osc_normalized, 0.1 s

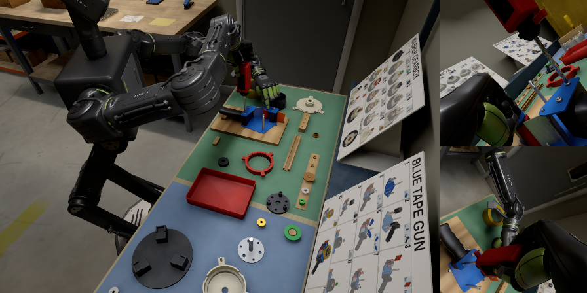R 469 98 267, 28 -7 -96, 19 98 -2, 33, tips 29 23 124, 20 73 126, 2 69 125, -12 67 120, -27 86 110. L 571 117 80, 16 -63 -76, -18 73 -65, 0, tips 21 -44 80, 17 -47 124, 6 -43 75, -10 -40 66, -22 -39 60. Base. Camera 403 -824 799, -3 71 -70, 100 -3 -7

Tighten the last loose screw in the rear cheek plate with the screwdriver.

[-0.003, 0.000, -0.001, 0.004, 0.005, 0.011, 0.64, -0.011, -0.003, 0.005, 0.000, 0.000, 0.000, 0.000, 0.000, 0.000, 0.000, 0.000, 0.000, 0.000, 0.000, 0.000, 0.000, 0.000, 0.000, 0.000, 0.000, 0.000, 1.00, 0.000, 0.000, 0.000, 0.000, 0.000, 0.000, 0.000, 0.000, 0.000, 0.000, 0.000, 0.000, 0.000, 0.000, 0.000, 0.000, 0.000, 0.000]
